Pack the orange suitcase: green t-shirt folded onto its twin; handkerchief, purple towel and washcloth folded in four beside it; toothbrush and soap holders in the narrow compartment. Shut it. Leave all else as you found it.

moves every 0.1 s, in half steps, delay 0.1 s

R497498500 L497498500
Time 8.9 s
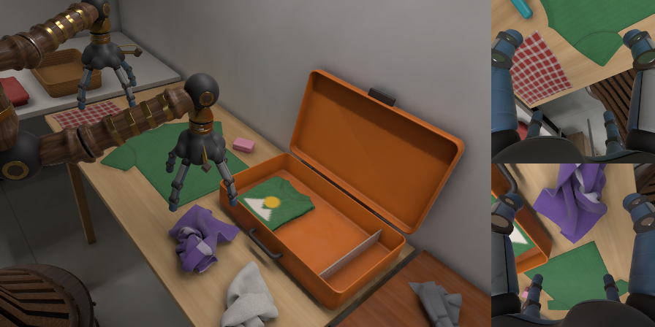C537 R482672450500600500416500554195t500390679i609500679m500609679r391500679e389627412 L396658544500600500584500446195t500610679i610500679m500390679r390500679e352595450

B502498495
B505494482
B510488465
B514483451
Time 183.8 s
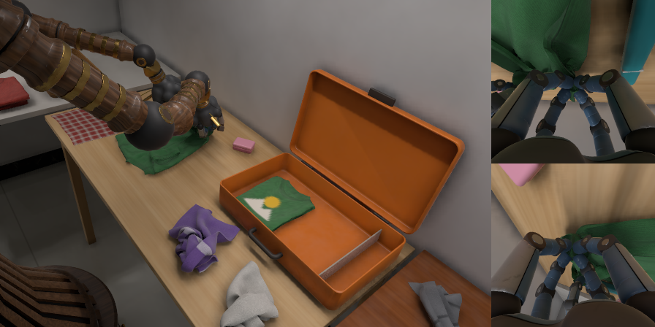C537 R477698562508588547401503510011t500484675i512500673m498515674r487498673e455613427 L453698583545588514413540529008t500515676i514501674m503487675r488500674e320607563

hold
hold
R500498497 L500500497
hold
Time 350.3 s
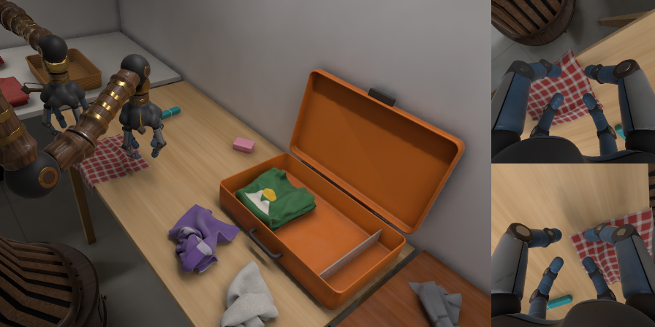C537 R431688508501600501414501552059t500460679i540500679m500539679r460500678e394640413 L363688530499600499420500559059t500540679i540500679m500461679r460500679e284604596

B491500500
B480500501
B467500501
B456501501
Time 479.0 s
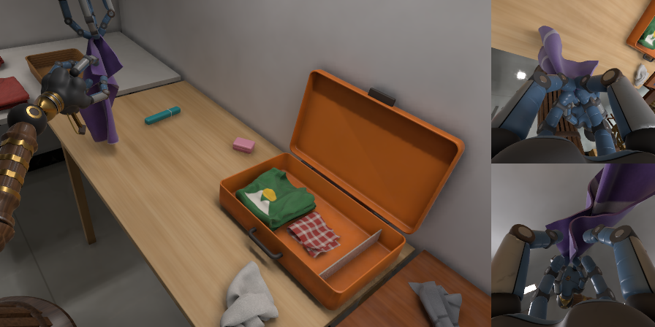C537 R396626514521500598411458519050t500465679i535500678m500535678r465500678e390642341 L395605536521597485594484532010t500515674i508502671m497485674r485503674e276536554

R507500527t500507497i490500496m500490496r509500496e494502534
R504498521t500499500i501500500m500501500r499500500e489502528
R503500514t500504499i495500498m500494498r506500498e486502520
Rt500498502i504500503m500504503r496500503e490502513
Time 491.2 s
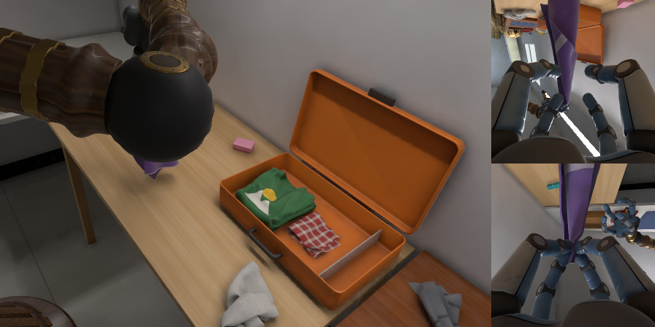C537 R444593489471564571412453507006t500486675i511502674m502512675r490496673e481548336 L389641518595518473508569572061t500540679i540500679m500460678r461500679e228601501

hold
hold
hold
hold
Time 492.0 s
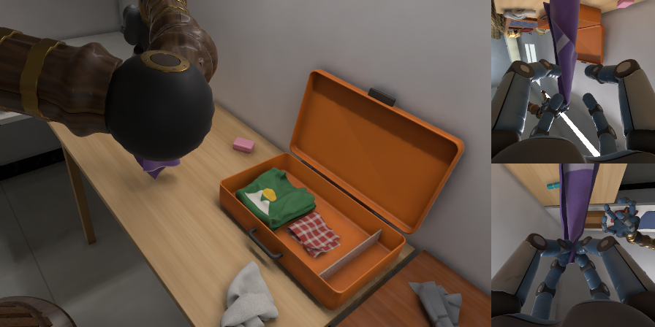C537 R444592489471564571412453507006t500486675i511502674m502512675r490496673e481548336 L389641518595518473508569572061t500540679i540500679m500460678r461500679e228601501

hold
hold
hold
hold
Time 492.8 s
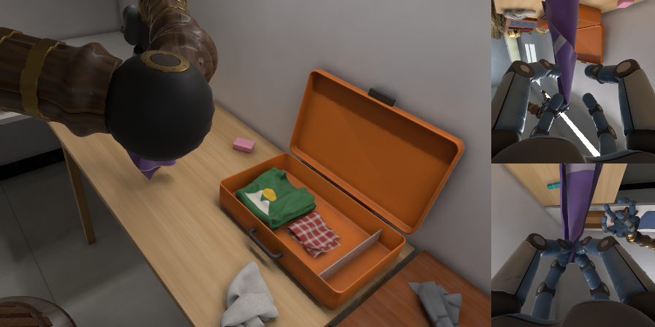C537 R444592489471564571412453507006t500486675i511502674m502512675r490496673e481548336 L389641518595518473508569572061t500540679i540500679m500460678r461500679e228601501

hold
hold
hold
hold
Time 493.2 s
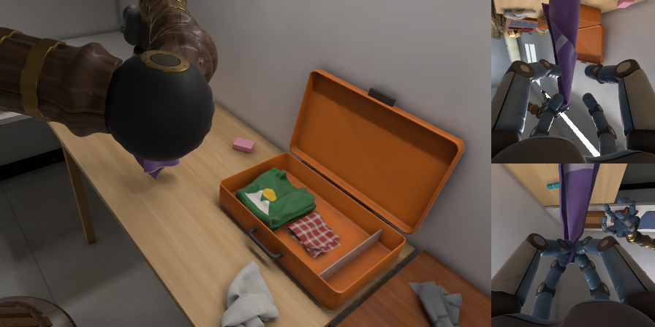C537 R444592489471564571412453507006t500486675i511502674m502512675r490496673e481548336 L389641518595518473508569572061t500540679i540500679m500460679r461500679e228601501

hold
hold
hold
hold
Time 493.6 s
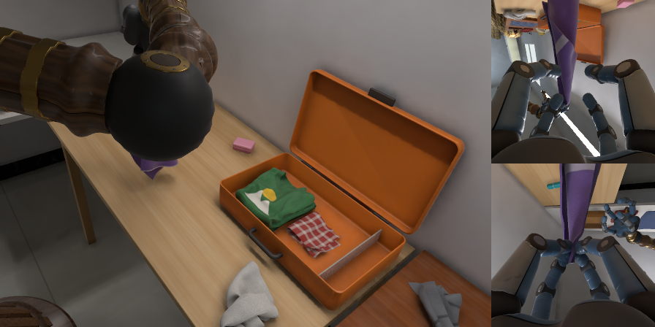C537 R444592489471564571412453507006t500486675i511502674m502512675r490496673e481548336 L389641518595518473508569572061t500540679i540500679m500460679r461500679e228601501

hold
hold
hold
hold
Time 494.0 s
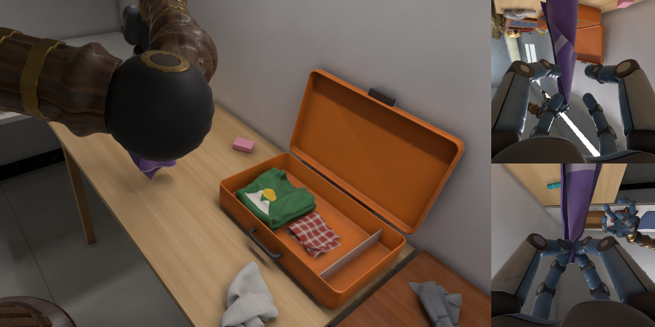C537 R444592489471564571412453507006t500486675i511502674m502512675r490496673e481548336 L389641518595518473508569572061t500540679i540500679m500460679r461500679e228601501

hold
hold
hold
hold
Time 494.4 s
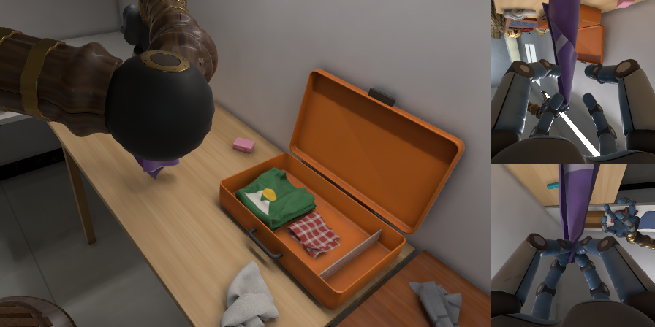C537 R444592489471564571412453507006t500486675i511502674m502512675r490496673e481548336 L389641518595518473508569572061t500540679i540500679m500460678r461500679e228601501

hold
hold
hold
hold
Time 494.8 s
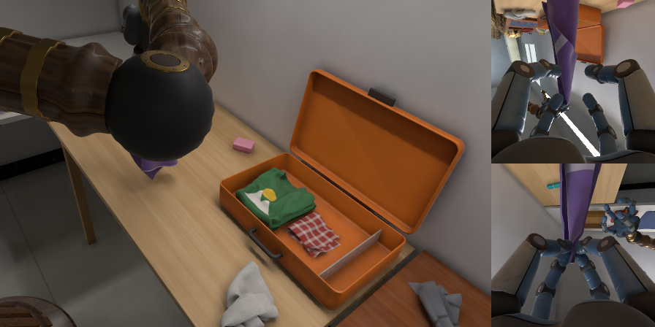C537 R444592489471564571412453507006t500486675i511502674m502512675r490496673e481548336 L389641518595518473508569572061t500540679i540500679m500460679r461500679e228601501

hold
hold
R500498497499498496500
R499498499497494492500
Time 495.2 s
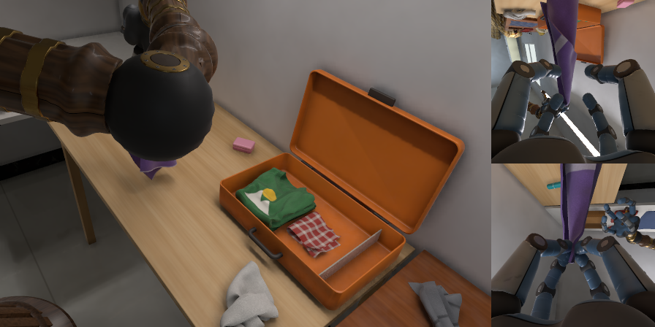C537 R444593489471564571412453507006t500486675i511502674m502512675r490496673e481548336 L389641518595518473508569572061t500540679i540500679m500460678r461500679e228601501

R500498500497490489500
R500498500496488487500
R501496501494486483500
R503496503493484479500
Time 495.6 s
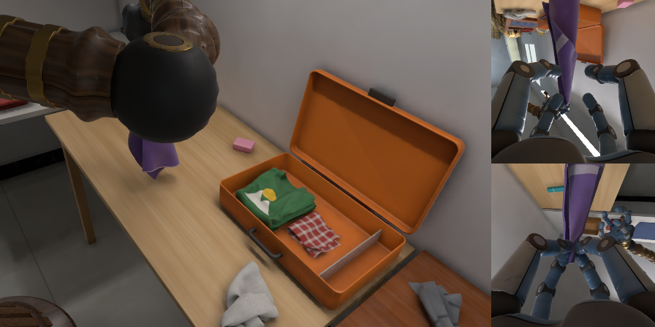C537 R444593490472569567408461501006t500486675i511502674m502512675r490496673e482544339 L389641518595518473508569572061t500540679i540500679m500460678r461500679e228601501

R501498504491482477500e504456541
R500498503490480476500
R500496503490480473500
R501496501491482475500
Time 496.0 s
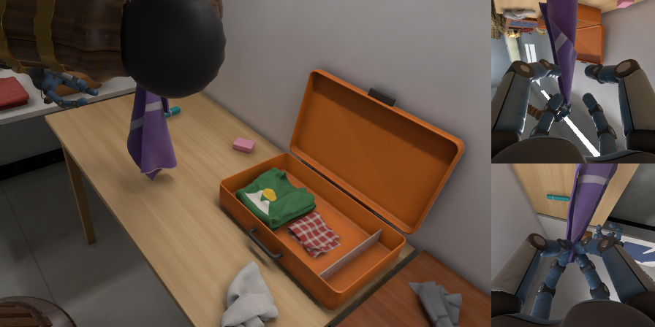C537 R445593491476578558403478489006t500486675i511502674m501512675r490496673e483535347 L389641518595518473508569572061t500540679i540500679m500460678r461500679e228601500

R503496503491480475500
R500498503491480475500
R500496503491480475500
R503496503490480476500e493456544
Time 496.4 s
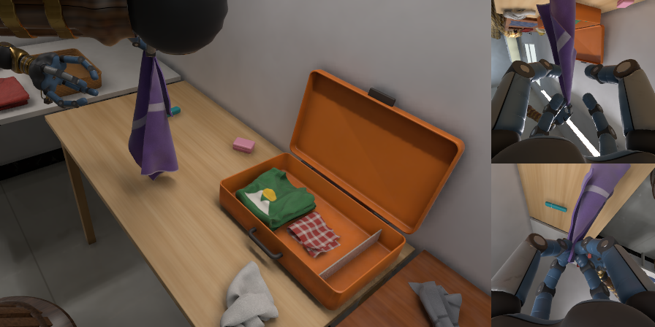C537 R446593492484586549403496475007t500486675i511502674m501512675r490496673e483526355 L389641518595517473508569572061t500540679i540500679m500460678r461500679e228601500

R503498503490482476500
R500496503491482475500
R499496501491480475500t500515490
R501498501490480473500
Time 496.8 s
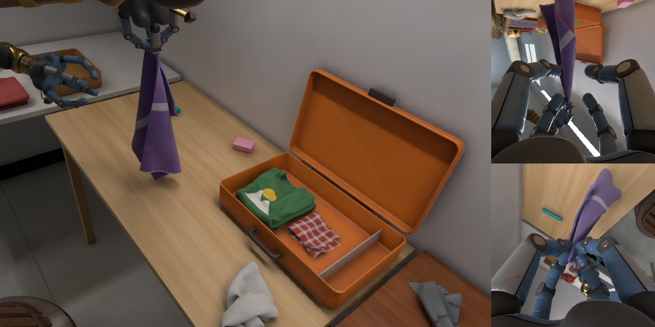C537 R447593493494591541409512460007t500486675i511503674m501512675r490495673e481517364 L389641518595517473508569572061t500540679i540500679m500460678r461500679e228601500

R501498501491480475500
R501496501491480475500
R501498501491480475500e483464540
R500498503491480475500
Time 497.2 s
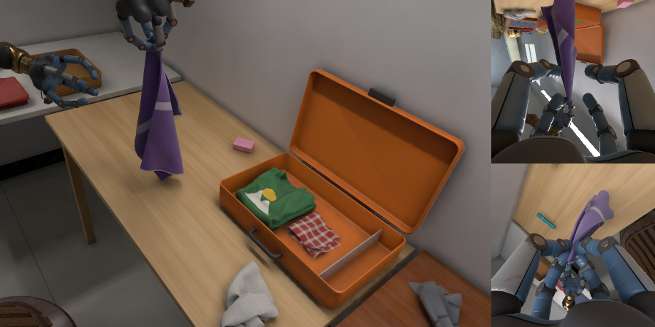C537 R447593494506594534420525445006t500486675i511503674m500512675r490495673e479510372 L389641518595517473508569572061t500540679i540500679m500460678r461500679e228601500

R500496503491482475500
R501498501491482475500
R501498501491480475500
R501498501491480475500
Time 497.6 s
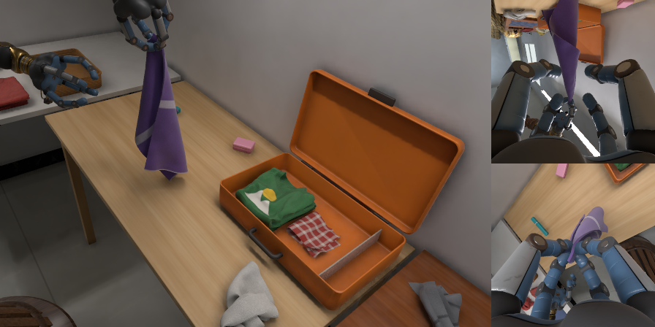C537 R448593495520593530435535432006t500486675i511503674m500512675r490495673e475503379 L389641518595517473508569572061t500540679i540500679m500460678r461500679e228601501

R499498501491480475500
R500498500490480473500
R500498500491480475500e484496535
R501498501491482475500e493512530
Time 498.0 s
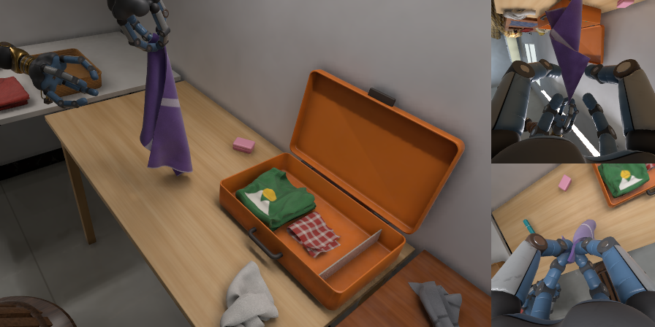C537 R449593496533590527455541421006t500486675i510503674m499512675r490495673e471498387 L389641518595517473508569572061t500540679i540500679m500460678r461500679e228601501

R503500500491482477500
R501500501493482479500
R500498500494486480500
R499498499494488483500e494512520
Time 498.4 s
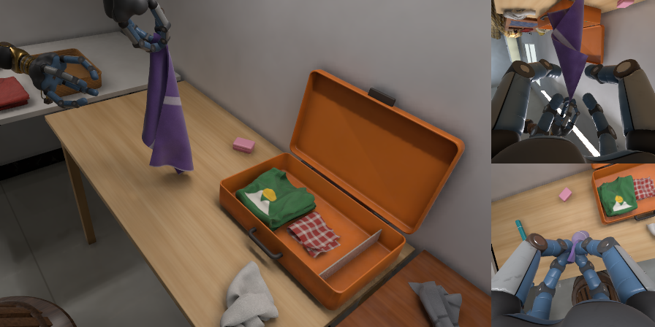C537 R450593497544585528474542413007t500486675i510504674m499512675r490495673e469498392 L389641518595518473508569572061t500540679i540500679m500460678r461500679e228601501

R499498499496490487500e504526510
R501500496497494492500e503522508
hold
R499500496500500497500
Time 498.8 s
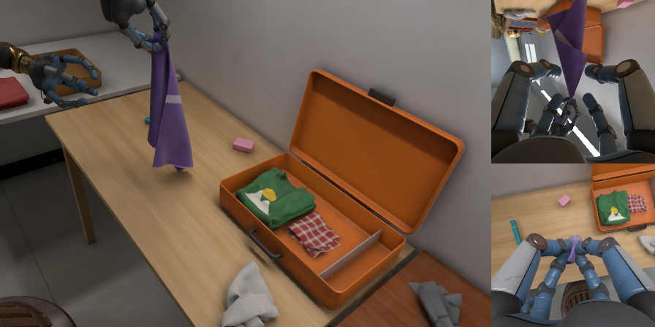C537 R450593497550582528483541410007t500486675i510504674m499512675r490495673e469500394 L389641518595517473508569572061t500540679i540500679m500460678r461500679e228601501

hold
hold
hold
hold
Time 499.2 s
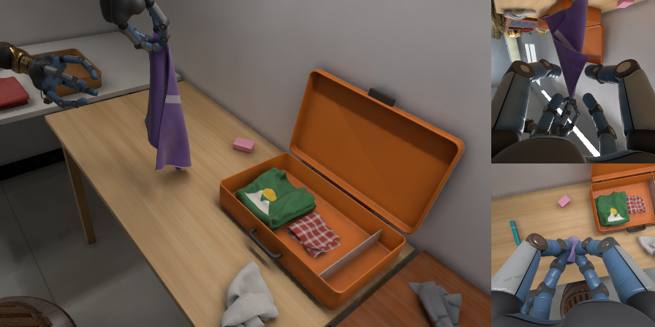C537 R450593497551582528483541410007t500486675i510504674m499512675r490495673e469500395 L389641518595517473508569572061t500540679i540500679m500460678r461500679e228601501

hold
hold
R500498497
hold
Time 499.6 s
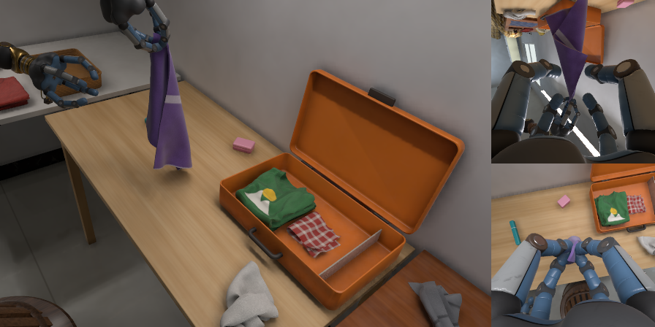C537 R450593497551582528483541410007t500486675i510504674m499512675r490495673e469500395 L389641518595517473508569572061t500540679i540500679m500460678r461500679e228601501

hold
hold
hold
hold
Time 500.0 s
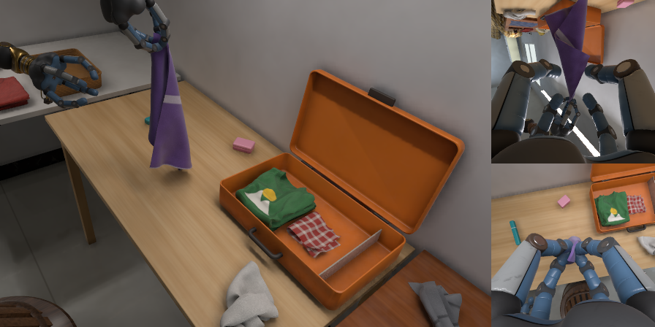C537 R450593497551582528483541410007t500486675i510504674m499512675r490495673e469500395 L389641518595517473508569572061t500540679i540500679m500460678r461500679e228601501

hold
hold
hold
hold
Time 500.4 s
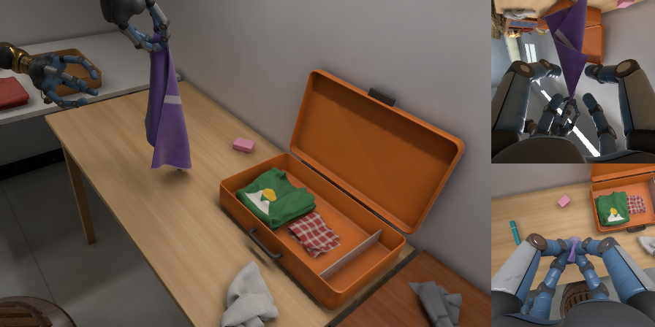C537 R450593497551582528483541410007t500486675i510504674m499512675r490495673e469501395 L389641518595517473508569572061t500540679i540500679m500460678r461500679e228601501

hold
hold
hold
hold
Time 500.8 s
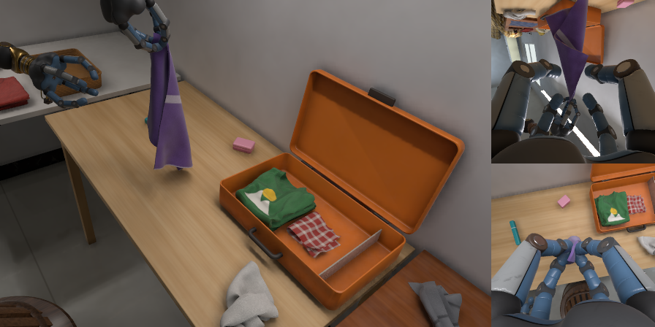C537 R450593497551582528483541410007t500486675i510504674m499512675r490495673e469501395 L389641518595517473508569572061t500540679i540500679m500460678r461500679e228601501

hold
hold
hold
hold
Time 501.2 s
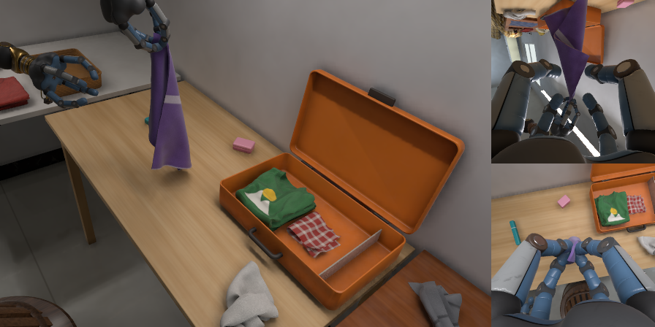C537 R450593497551582528483541410007t500486675i510504674m499512675r490495673e469500395 L389641518595517473508569572061t500540679i540500679m500460679r461500679e228601501

hold
hold
hold
hold
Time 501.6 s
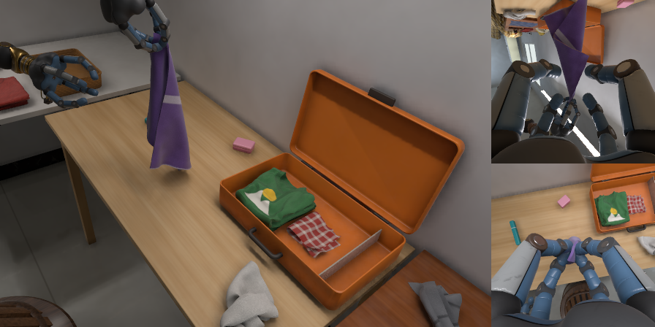C537 R450593497551582528483541410007t500486675i510504674m499512675r490495673e469500395 L389641518595517473508569572061t500540679i540500679m500460678r461500679e228601501

hold
hold
hold
hold
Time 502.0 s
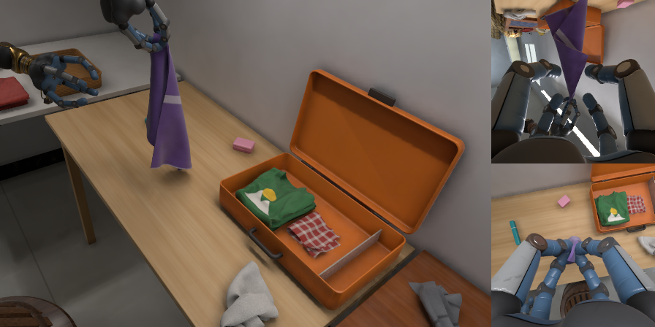C537 R450593497551582528483541410007t500486675i510504674m499512675r490495673e469501395 L389641518595517473508569572061t500540679i540500679m500460679r461500679e228601501

hold
hold
hold
hold
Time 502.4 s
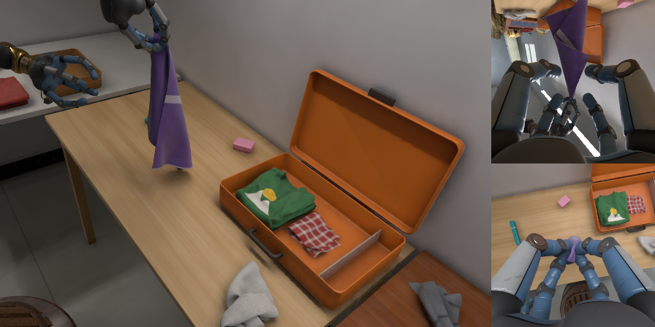C537 R450593497551582528483541410007t500486675i510504674m499512675r490495673e469501395 L389641518595517473508569572061t500540679i540500679m500460678r461500679e228601501

hold
hold
hold
hold
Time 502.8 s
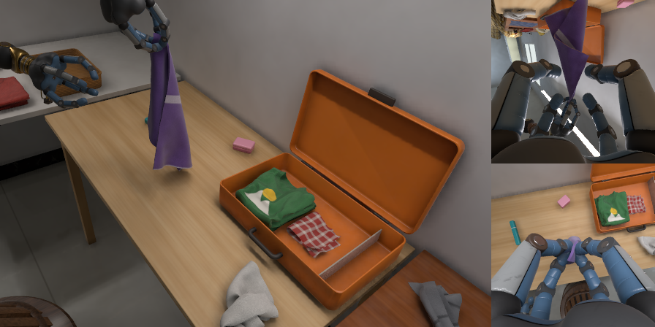C537 R450593497551582528483541410007t500486675i510504674m499512675r490495673e469500395 L389641518595517473508569572061t500540679i540500679m500460679r461500679e228601501

hold
hold
hold
hold
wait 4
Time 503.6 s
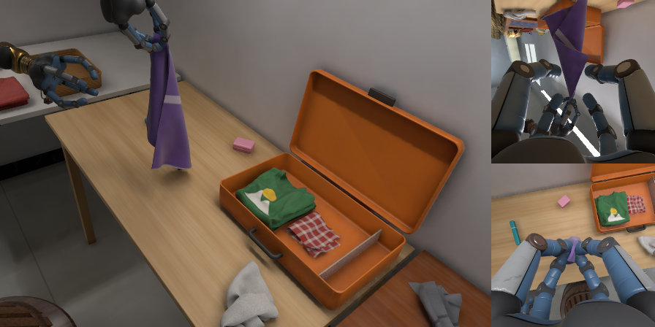C537 R450593497551582528483541410007t500486675i510504674m499512675r490495673e469500395 L389641518595517473508569572061t500540679i540500679m500460678r461500679e228601501

hold
hold
hold
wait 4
R499498496500496500500 L503498497500502500500
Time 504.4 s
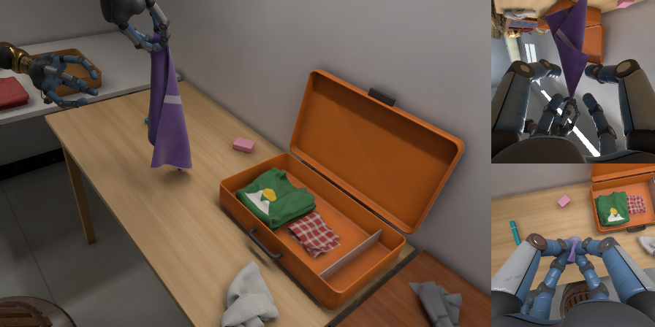C537 R450593497551582528483541410007t500486675i510504674m499512675r490495673e469500395 L389641518595517473508569572061t500540679i540500679m500460678r461500679e228601501

R497498494500492500500 L507500499499506499500
R499498493500490500500 L511502500499508499500
R497498492500488500500 L514502500499510499500
R494498492500484500500 L517502503499512499500
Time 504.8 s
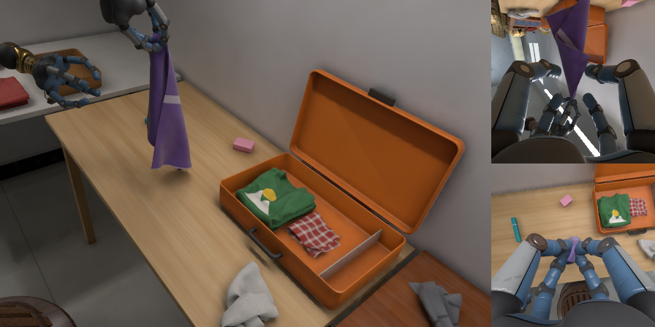C537 R450593497549582530488541409007t500486675i510504674m499512675r490495673e469500393 L391642519593517468512570571061t500540679i540500679m500460678r461500679e231602502

R494498492500480500500 L520502503500512497500
R496498490500480500500 L521504504499514496500
R494498489501478501500 L524504504497516497500e548508534
R494498492501478501500 L524504504497516497500e552504538
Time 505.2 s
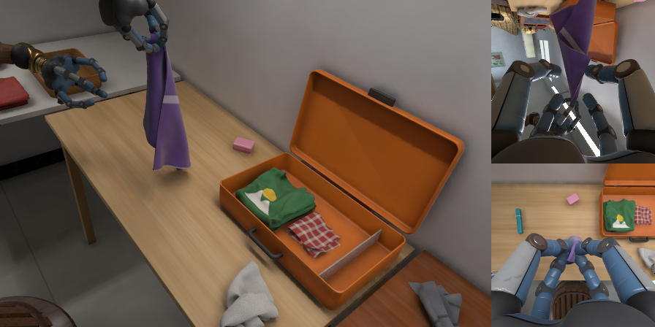C537 R448593496544582537502540409007t500486675i510504673m499512675r490495673e471500388 L395643520590514458521571568061t500540679i540500679m500460679r461500679e239605507

R494498492500478500500 L524504504500516497500e552508532
R494498489500478500500 L524504504500516497500e557514525
R494496489501478501500 L524504504497516497500e558516521
R494496489501478501500 L524504504497516497500e561516518
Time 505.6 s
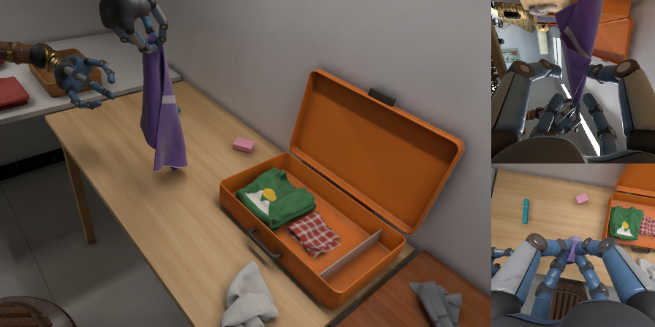C537 R447593495537582544517540410007t500486675i510504673m498512675r490495673e473499382 L400644521584511446531571563061t500540679i540500679m500460679r461500679e250607513

R494498492500478500500 L524504504499516496500e562516517
R494498492500478500500 L524504504499516496500e564514518
R493500490500478500500 L524506504499516499500e564510518
R496498490501478501500 L525506503499514499500e566508518
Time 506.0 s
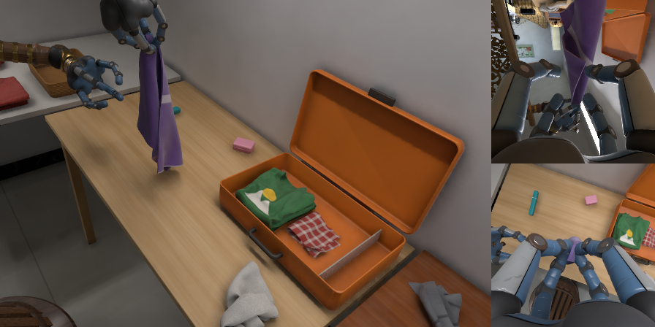C537 R446593494529582550533540414007t500486675i510504673m498512675r490495673e475499375 L406645522576508436541571557061t500540679i540500679m500460679r461500679e263610517

R496498490501478501500 L525504503499514496500e569504518
R496498490500480500500 L524502504499514496500e569502518
R494498492500480500500 L523502503499514499500e565502517
R496498493501482501500 L518502501499512499500e558502513
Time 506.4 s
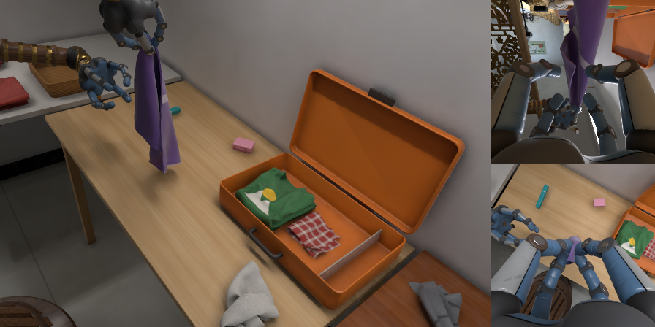C537 R444593493520582553546540421007t500486675i509504673m498512675r490495673e476498369 L411647524569505427549571551061t500540679i540500679m500460679r461500679e276611521

R496498493501486501500 L514502500499510499500e552502507
R496498493500490500500 L511500500500508497500e542502503
R497498494500492500500 L508500500e534502503
L504498499500502500500e521500501
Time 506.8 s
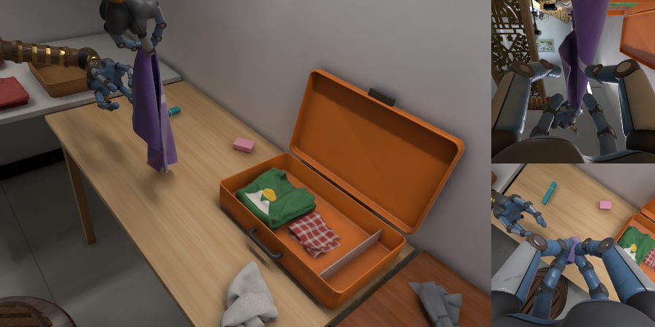C537 R443593492515582555553540426007t500486675i509504673m498512675r490495673e477498366 L414647524563503422554570547061t500540679i540500679m500460679r461500679e287612522

R499498496
hold
hold
hold
hold
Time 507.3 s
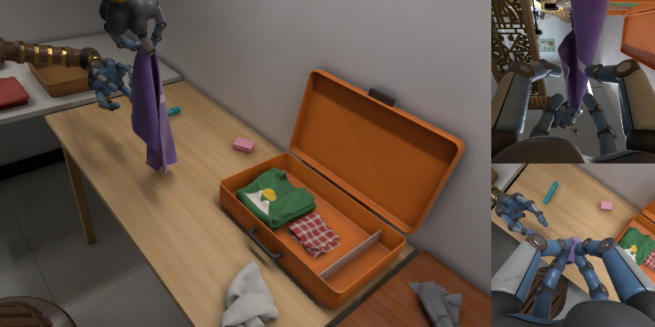C537 R443593492514582556554541426007t500486675i509504673m498512675r490495673e477498365 L414647524562503422554571546061t500540679i540500679m500460679r461500679e288612522

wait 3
L501498496500502500500t500499500i498500500m500501500r501500500
L506498492499506499500t500496499i495500498m500504499r505500499e533502501
L510498490496510499500t500498500i498500500m500501500r501500500
L514498486494512500500t500498499i496500499m500502499r503500499
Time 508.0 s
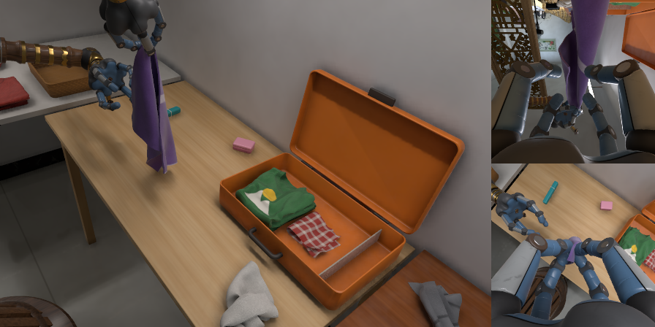C537 R443593492514582556554541426007t500486675i509504673m498512675r490495673e477498365 L415647524561503421555571545058t500539679i539500679m500461678r462500679e291612522

L518496484494514500500t500495498i493500498m500506498r507500498e561492507
L520494480494516497500t500499500i500501500m500499500r500500501e572496501
L521496476493518499500t500498500i497500499m500503500r503500499e578490504
L523496472493520499500t500501502i502500502m500498502r498500502
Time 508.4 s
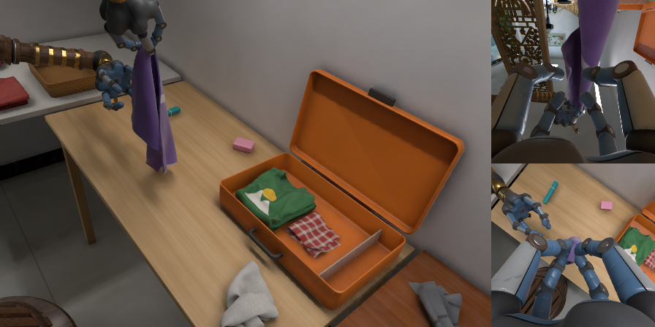C537 R443593492514582555554541426007t500486675i509504673m498512675r490495673e477498365 L418647521552498415560572535050t500535677i533500677m500465677r467500678e302611523

L523494472493520499500t500500501i499500500m500500501r501500499
L523494469493518499500t500496498i495500498m500505498r506500498
L523496466493516499500t500499500i499500500m500501500r501500500
L521496465494514497500i501500501m500501501r498500501
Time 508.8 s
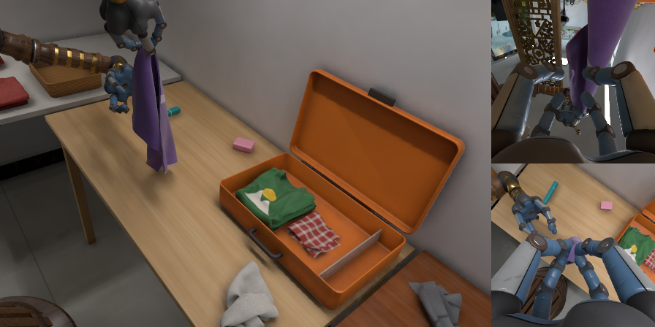C537 R443593492514582556554541426007t500486675i509504673m498512675r490495673e477498365 L423646515539493408565573521050t500534678i533500678m500464678r467500677e318608523

L516496459499510499500t500500501i501500500m500500501r499500500
L511494452500504500500t500495498i494500498m500507498r506500498
L507494453t500499499i499500500m500501499r501500500e487512493
L503496455t500497499i496500499m500504498r503500499e487510493
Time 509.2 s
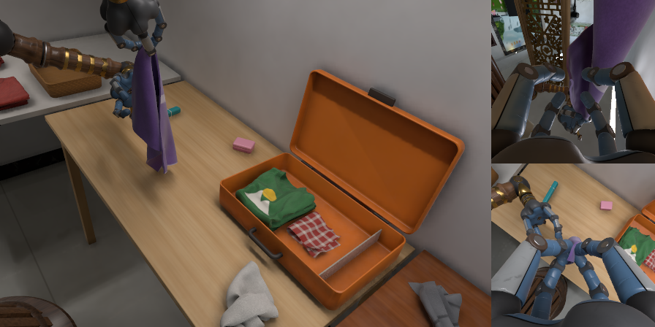C537 R444593492514582556554541426007t500486675i509504673m498512675r490495673e477498365 L427646506532490406567573515046t500532678i532500677m500467678r468500677e324609521

L500498463t500502501i503500501m500498501r497500501e492510492
L501498473t500498499i498500499m500503499r502500499
L500498486t500495498i494500497m500508497r507500497
Lt500494498i492500497m500509497r509500497
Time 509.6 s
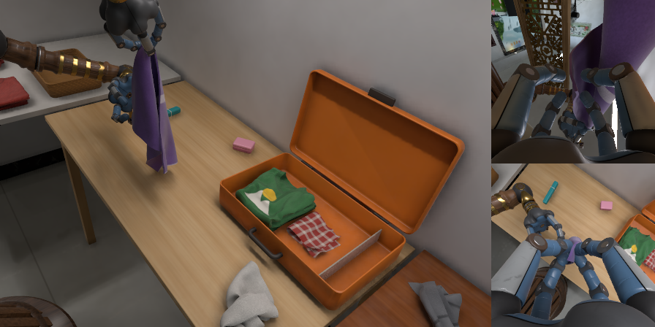C537 R443593492514582556554541426007t500486675i509504673m498512675r490495673e477498365 L428645498532490406567573515043t500531678i530500677m500469677r469500677e320612519

Lr506500498
Lt500504503i506500504m500494504r494500504
Lt500504502i505500503m500495503r495500503
Lt500497499i497500499m500504499r504500499
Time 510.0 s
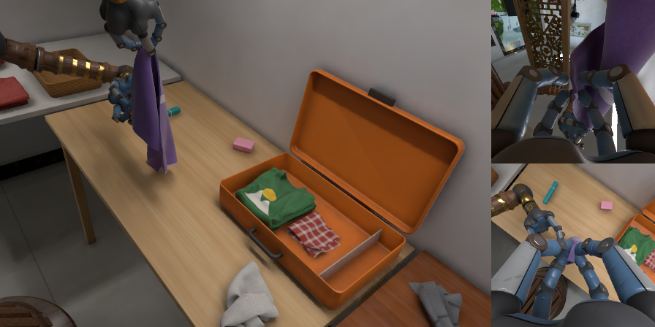C537 R443593492514582556554541426007t500486675i509504673m498512675r490495673e477498365 L428645498532490406567573515032t500527677i525500675m500476675r476500675e320612519

Lt500498500i499500501m500501501r501500501
Lt500495498i492500497m500508497r507500497
Lt500502502i504500502m500497502r497500502
Lt500499500i498500499m500503499r503500499
Lt500492497i489500495m500511495r511500495
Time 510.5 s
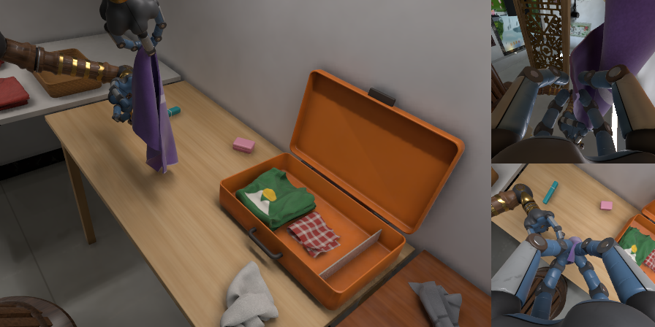C537 R443593492514582556554541426007t500486675i509504673m498512675r490495673e477498365 L428645498532490406567573515029t500525677i523500676m500477676r477500676e320612519

Lt500498501i499500502m500500502r500500502
Lt500502501i504500502m500496502r496500502
Lt500498499i497500499m500503499r503500499
Lt500500501i500500501m500500501r500500501
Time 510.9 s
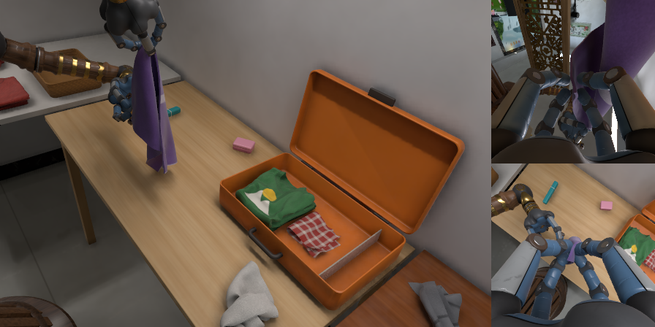C537 R443593492514582556554541426007t500486675i509504673m498512675r490495673e477498365 L428645498532490406567573515026t500524678i522500677m500479677r479500677e320612519

Lt500495498i492500497m500508497r508500497
Lt500492496i488500494m500512494r512500494
Lt500501501i502500501m500498501r498500501
Lt500499500i498500500m500503499r503499499
